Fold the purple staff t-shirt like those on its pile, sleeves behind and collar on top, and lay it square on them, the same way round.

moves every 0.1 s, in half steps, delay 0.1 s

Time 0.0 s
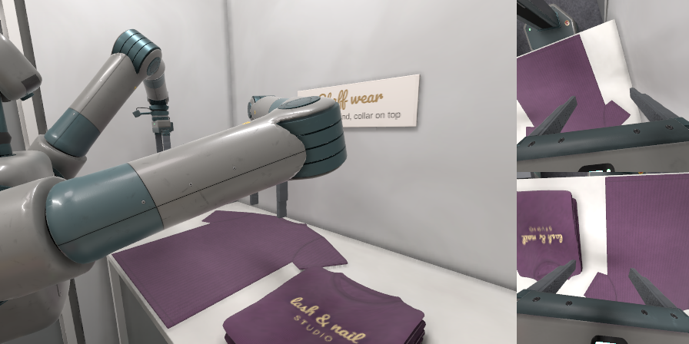C510 R506559425500600500448500585128e519504342 L404539521500600500448500585128e421451440

R499498498 L499498498
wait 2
R497500499e501500502 L497500499e504498505
Re503498501 Le507494506
Re503496501 Le507490508
Re504494500 Le510488509
Re504492500 Le510484509
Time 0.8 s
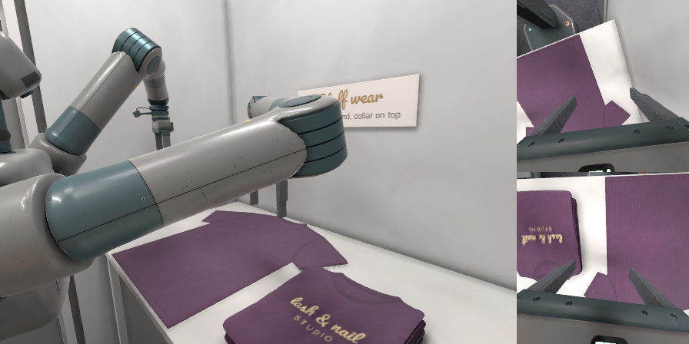C510 R506559425500600500448500585128e519504342 L404539521500600500448500585128e422450440

Re504490500 Le511482511
Re504488500 Le511478511
Re505488502 Le511476513
R499500498e507486502 Le512474515
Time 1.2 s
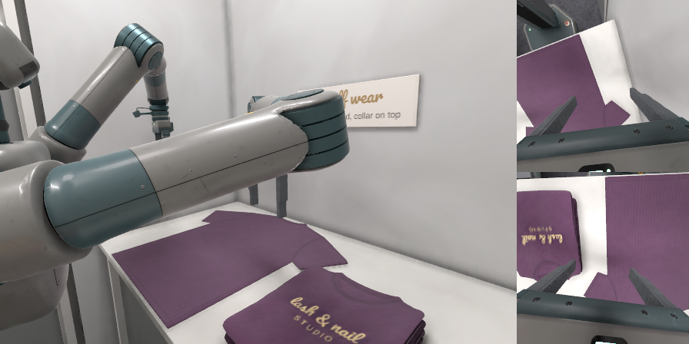C510 R506559425500600500448500585128e520502342 L404539521500600500448500585128e423446441

Re507484502 Le513472516
Re506482500 Le514470518
Re507482502 Le512468519
Re505480502 L499500496e512466521
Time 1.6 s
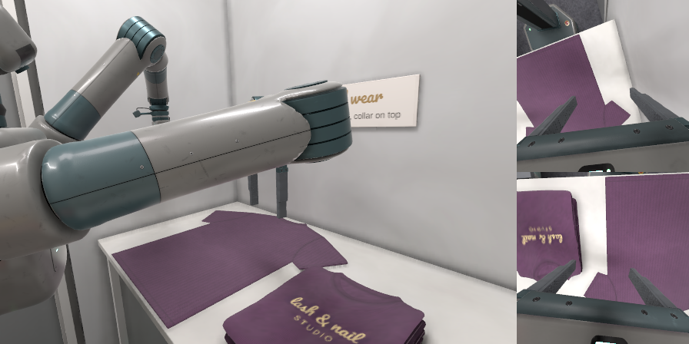C510 R506560425500600500448500585128e521499341 L404539521500600500448500585128e424441444

Re505480502 Le513466523
Re505480502 Le513466523
Re505480502 Le511466523
Re505480502 Le511468523
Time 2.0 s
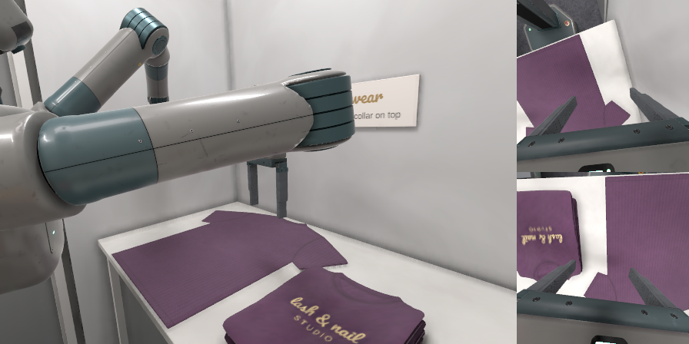C510 R506559425500600500448500585128e522495341 L404539521500600500448500585128e426435447

Re503480503 Le512470525
Re503480503 Le512470525
Re503480503 Le512470525
Re503480503 Le510470526
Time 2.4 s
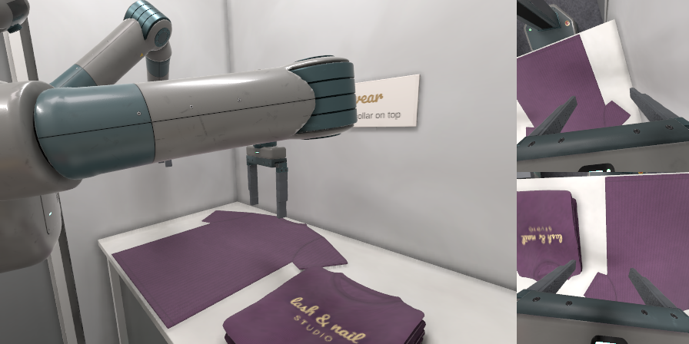C510 R506560425500600500448500585128e522491341 L404539521500600500448500585128e427429450

Re501480504 Le510470526
Re501480504 Le510470526
Re501480504 Le509472529
Re501480504 Le509472529
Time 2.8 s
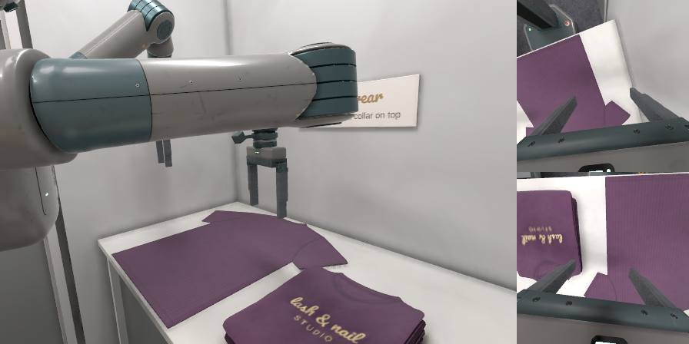C510 R506560425500600500448500585128e523487342 L404539521500600500448500585128e428423454

Re500480504 Le509472529
Re500478504 Le509472529
Re500478504 Le508474531
Re500480504 L497496499e507474529
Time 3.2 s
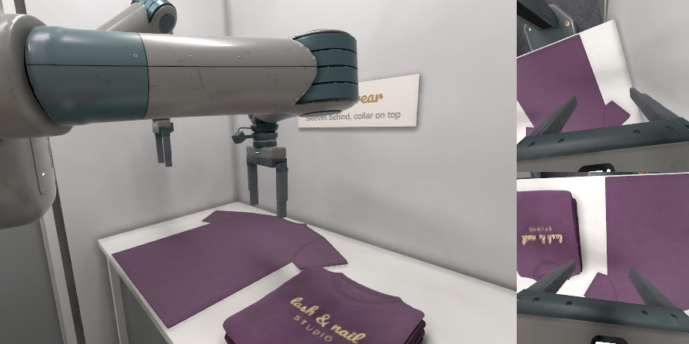C510 R506560425500600500448500585128e523484342 L404539521500600500448500585128e429418459

Re498480505 Le507474529
Re498480505 Le505476530
R499496498e498480505 Le505478528
Re497484503 Le505482524
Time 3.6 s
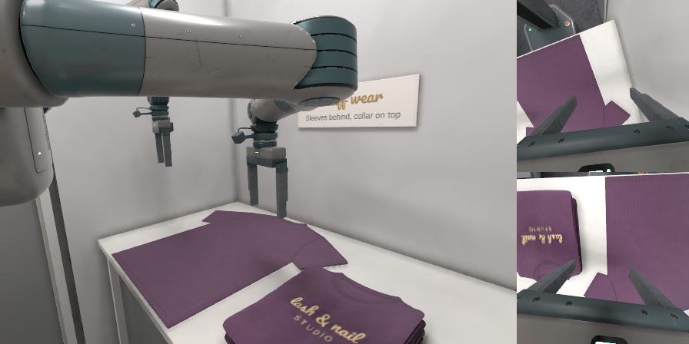C510 R506560425500600500448500585128e523480342 L404539521500600500448500585128e429413464

Re497488503 Le505486519
Re497490503 Le507490517
Re497492503 Le505492513
Re497494503 L499496498e506494510
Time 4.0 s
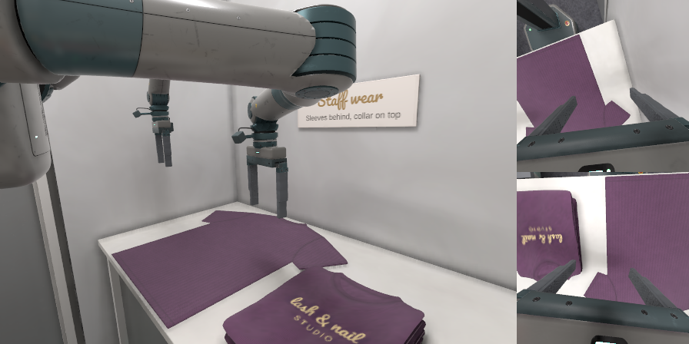C510 R506559425500600500448500585128e522477343 L404539521500600500448500585128e429410468

Le506496509
hold
hold
hold
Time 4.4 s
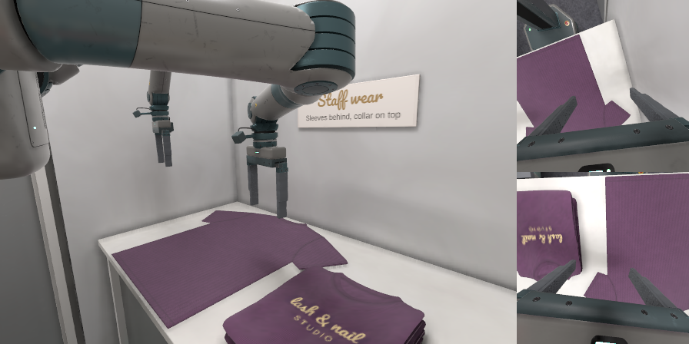C510 R506560425500600500448500585128e522476343 L404539521500600500448500585128e429408469

hold
R491496493 L504500500e512512497
R482498488500498500495 L512504502501498497495e522522496
R469500480 L523510508503498497500e535536491
R456506474500496500494 L533516513504498494494e546550486
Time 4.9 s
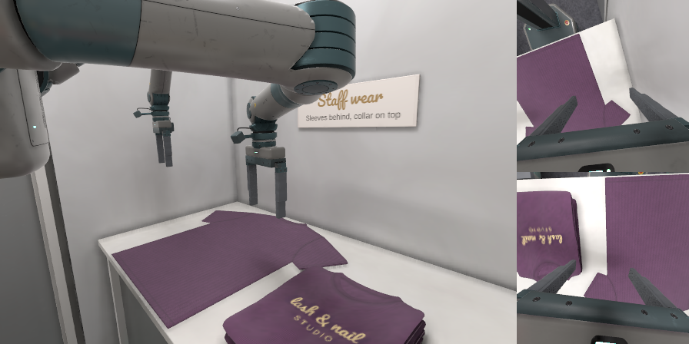C510 R505559424500600500448500585123e522476342 L405539521500600500448500585123e430409469

R444510466500496500500 L546524519506498493500e557568482
R433514460500496500494 L556530523506496493495e555572483
R425518456500494500500 L564536526507496491500e557580480
R420522456500494500494 L569538527507494491494e547574484
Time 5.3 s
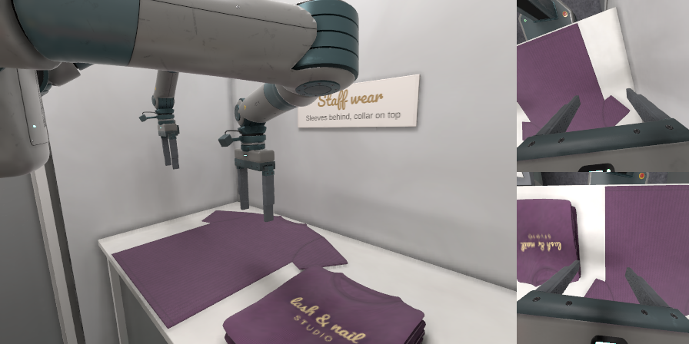C510 R497561420500600500446500584111e523477340 L412543524503600502446500584112e438418467

R420526456500492500500 L569538529509494490500
R422528455500494500494 L570538531509494490494
R424532455501494502500 L569538529509496490500e529562493
R426534458501494502493 L569538529506496489494e532568489
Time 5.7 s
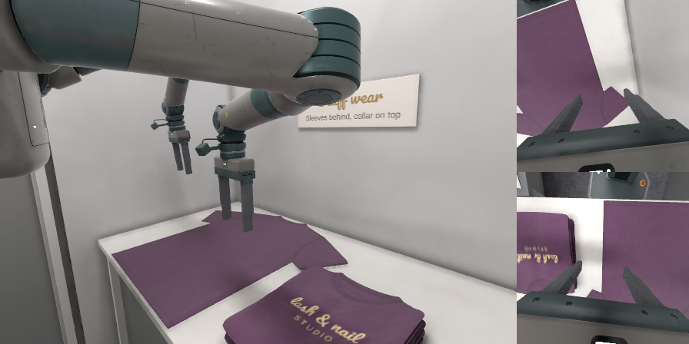C510 R485565413501600500443500582099e523480339 L423550529508599506443499582100e444428465

R428536459501494502500 L571538528506496489500e529566491
R431538461500492500494 L572538530508494488494e517552500
R433542460 L570538531509494490500e512542502
R433542462500492500494 L567538529509494490494
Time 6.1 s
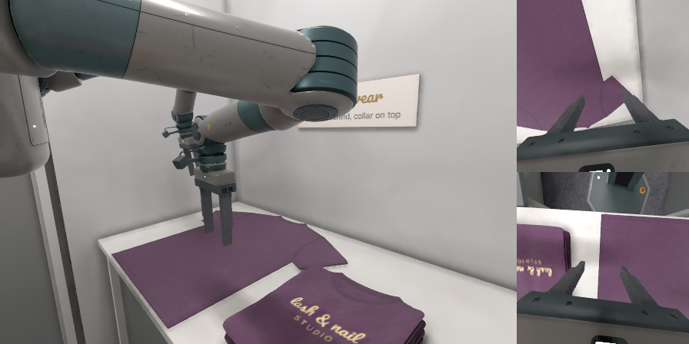C510 R473572406500600501440500580086e522486339 L435556534513599510441499581088e449438464

R435544461 L567536529509494490500e513554501
R438546462500494500494 L569538529507496491494e520566490
R440548463500494500500 L572536530506496489500e519572493
R441548465500492500494 L572538530508496488495e512562497
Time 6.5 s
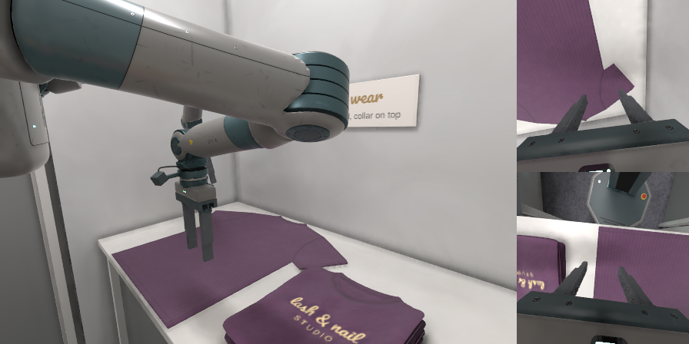C510 R462579400500600500437500578074e520493341 L446563539518597515439499579076e451445463

R442550467 L570536531508494488500
R444550466500494500496 L567538529509494490494
R448554467 L567536529509494490500
R452556470500498500497 L565534528507496491497
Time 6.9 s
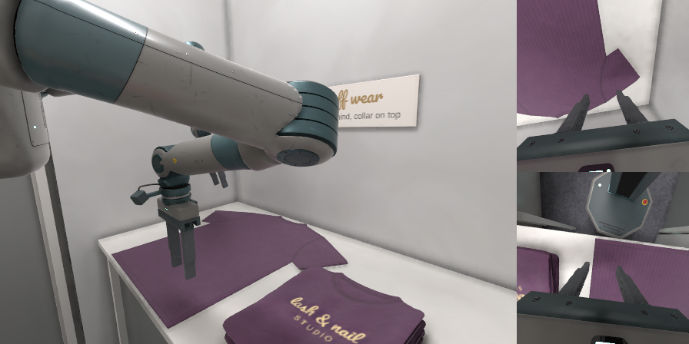C510 R453587395500600500434500575064e516501343 L458570544523595519436500577065e452454463

R459556473 L559530524507496491500e502556506
R466550479 L549526520506496493500
R474540484 L536518516504498494500
R482528488 L525512509504498494500
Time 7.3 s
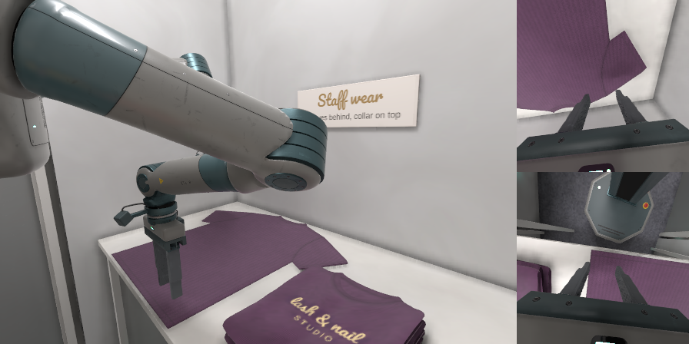C510 R446597391500600500434500575061e513510343 L468575549526594523434500575062e453462464

L513506506
R494506496 L504502500501500497497
L502498499
L499496498500500500500
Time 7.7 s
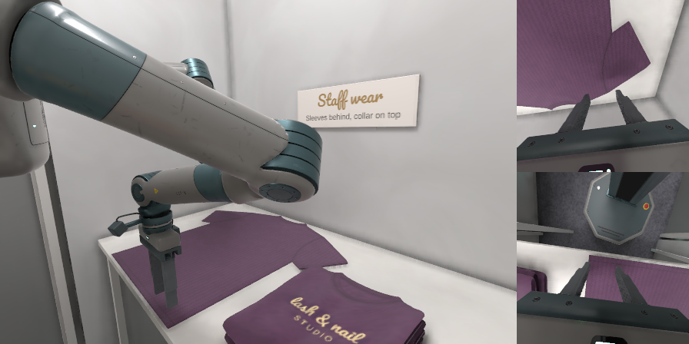C510 R444600390500600500434500575061e511513342 L472577551528593525434500575061e453465464

hold
hold
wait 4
R499498496 L496496495
hold
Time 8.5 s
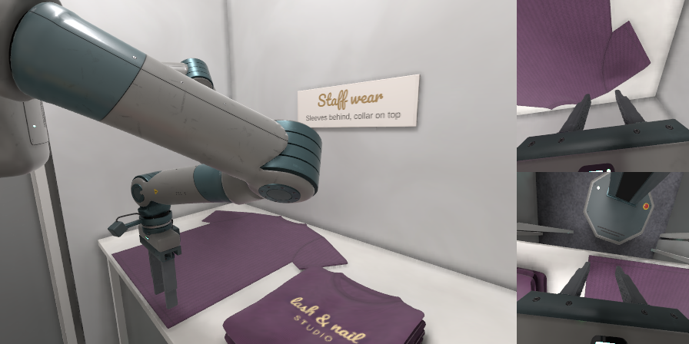C510 R444600390500600500434500575061e511513342 L472577551528593525434500575059e453465464

hold
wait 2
R497498499
Re504498499 Le508530486
Le512554471
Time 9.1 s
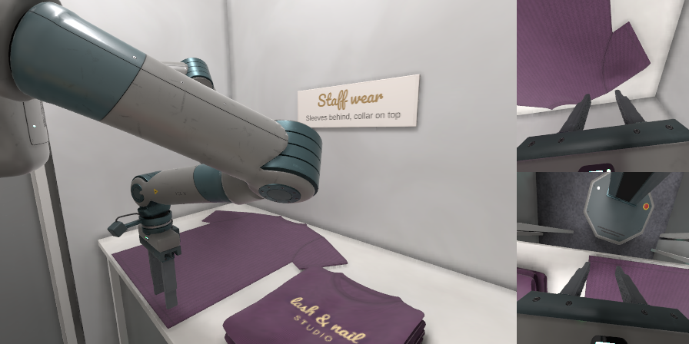C510 R444600389500600500434500575061e511513342 L472577550528593525434500575059e453464464

R499498498 Le516580459
Le513588456
L499498498e507592458
Le501592465
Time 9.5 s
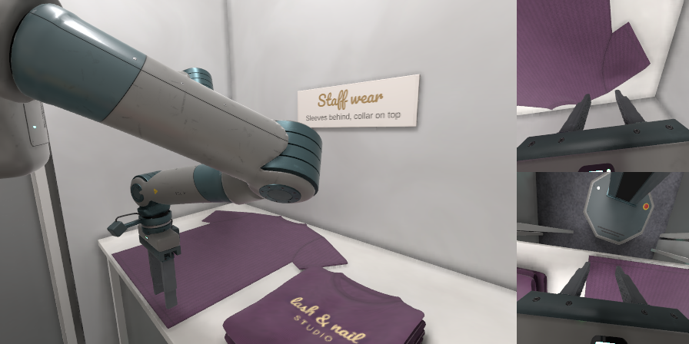C510 R444600389500600500434500575061e511514343 L472577550528593525434500575059e455474458

Le496592467
L499498498e491594471
Le485594474
Le479592480
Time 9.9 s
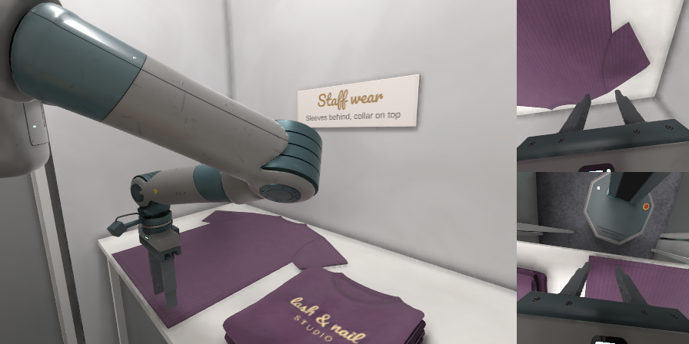C510 R444600389500600500434500575061e511513342 L472577550528593525434500575059e455489452

Le474590484
Le470588490
Le465588494
Le461588498
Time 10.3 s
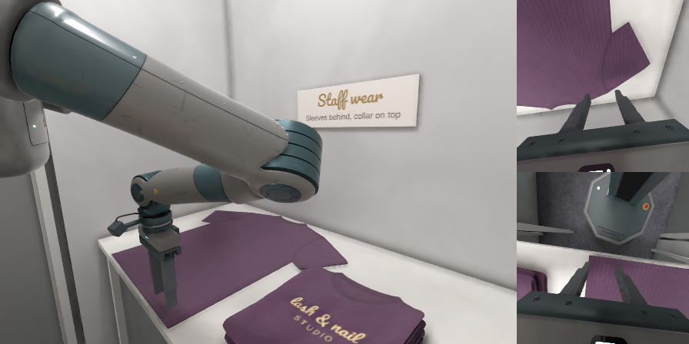C510 R444600389500600500434500575061e511513342 L472577550528593525434500575059e452503449

Le454586503
Le450582509
Le447578512
Le445574517
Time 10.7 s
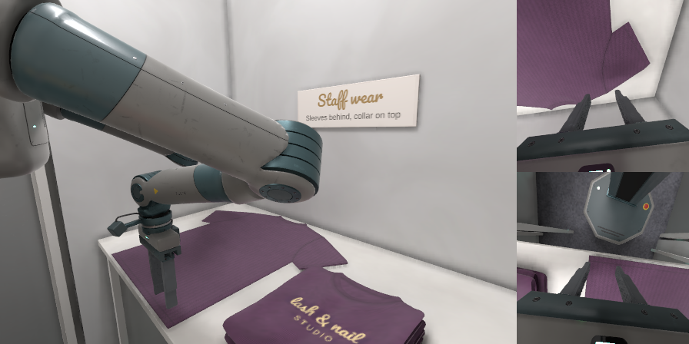C510 R444600389500600500434500575061e511513342 L472577550528593525433500575059e445517449

Le440572521
Le437568527
Le433564531
Le430558534
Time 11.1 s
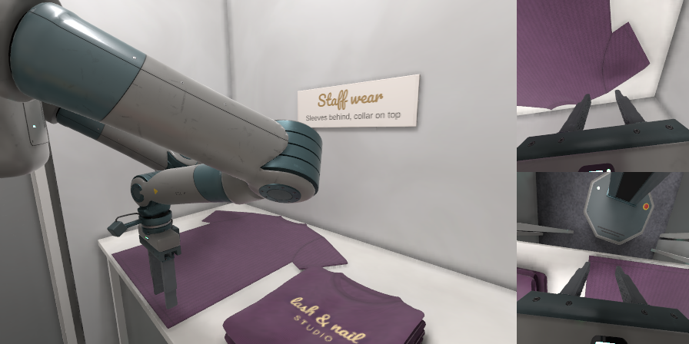C510 R444600389500600500434500575061e511513342 L472577550528593525433499575059e436529451

Le429552539
L499498498e428546541
Le426540546
Le425534549
